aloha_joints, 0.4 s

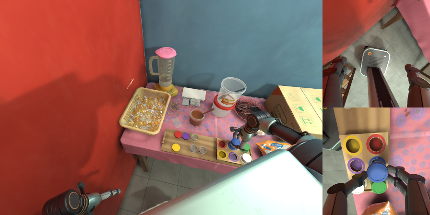R joints -25 57 83 60 -62 28, 291 -565 88, 0 0 -100, 82 -57 0, 40, tips 0 -27 144, 12 31 147, -12 29 146. L joints -29 -5 124 7 -92 98, 272 179 130, 6 -19 -98, 17 -97 19, 126, tips 0 75 145, 12 -74 147, -12 -74 147. Torso joints 858. Base. Camera 121 -30 863, 57 -23 -79, -37 -93 0
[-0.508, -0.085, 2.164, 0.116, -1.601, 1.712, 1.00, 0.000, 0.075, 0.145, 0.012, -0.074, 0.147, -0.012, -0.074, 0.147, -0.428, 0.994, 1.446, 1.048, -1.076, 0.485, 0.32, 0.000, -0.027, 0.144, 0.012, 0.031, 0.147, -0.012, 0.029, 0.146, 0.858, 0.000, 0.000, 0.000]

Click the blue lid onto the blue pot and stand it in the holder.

[-0.508, -0.084, 2.163, 0.116, -1.600, 1.712, 1.00, 0.000, 0.075, 0.145, 0.012, -0.074, 0.147, -0.012, -0.074, 0.147, -0.421, 0.980, 1.435, 1.036, -1.076, 0.472, 0.20, 0.000, 0.001, 0.133, 0.012, 0.006, 0.139, -0.012, 0.007, 0.139, 0.858, 0.000, 0.000, 0.000]
